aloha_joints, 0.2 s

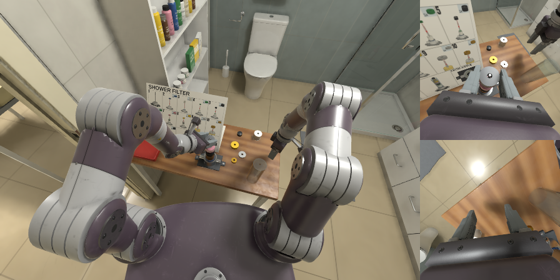R joints 19 32 34 88 0 26 -69, 432 -321 90, 0 0 -100, -77 64 0, 64. L joints -14 -1 55 111 139 40 12, 425 0 211, 54 -57 -62, -73 -68 -1, 42. Torso joints 732. Base. Head 0 56. Camera 14 -1 816, 56 0 -83, 0 -100 0
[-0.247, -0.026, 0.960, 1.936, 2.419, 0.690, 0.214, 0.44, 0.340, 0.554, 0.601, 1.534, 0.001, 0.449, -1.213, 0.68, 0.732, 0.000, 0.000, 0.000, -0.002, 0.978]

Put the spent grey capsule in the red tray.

[-0.220, -0.070, 0.886, 1.990, 2.326, 0.655, 0.303, 0.33, 0.339, 0.554, 0.601, 1.534, 0.000, 0.449, -1.211, 0.68, 0.732, 0.000, 0.000, 0.000, -0.001, 0.976]
